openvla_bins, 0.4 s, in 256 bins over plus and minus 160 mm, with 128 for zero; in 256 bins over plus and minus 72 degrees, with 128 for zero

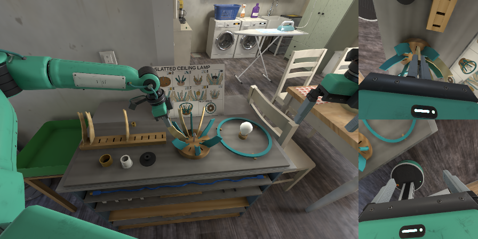R 379 8 385, 0 74 67, 97 16 -18, 110. L -46 16 621, 27 70 67, -9 -67 74, 5. Base. Head 14 42. Camera 604, 0 -74 -67

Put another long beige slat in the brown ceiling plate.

128 128 128 128 128 128 255 128 140 139 128 128 128 0 128 128 128 128 128
